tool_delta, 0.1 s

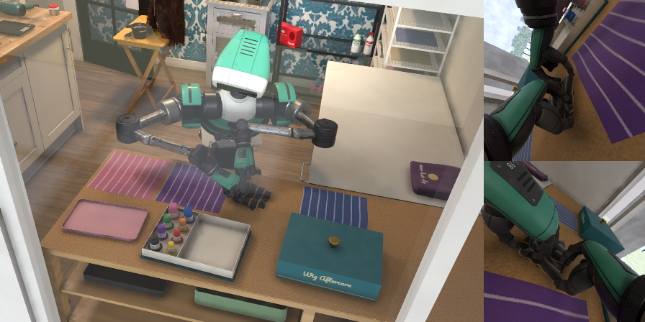R 52 1165 1368, 22 98 0, 91 -21 -35, 35, tips 15 22 124, 23 72 125, 6 71 126, -10 40 66, -21 39 60. L 87 1165 1455, 25 96 -14, 14 11 98, 34, tips 15 -22 124, 24 -71 125, 6 -72 125, -10 -40 66, -21 -39 59. Base. Camera 1993, 4 59 81, 100 -7 0

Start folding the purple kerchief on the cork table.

R500501498500500500501t500500500i500500500m500500500r500500500l500500500 L499500498500500500501t500500500i500500500m500500500r500500500l499500500 B500500500
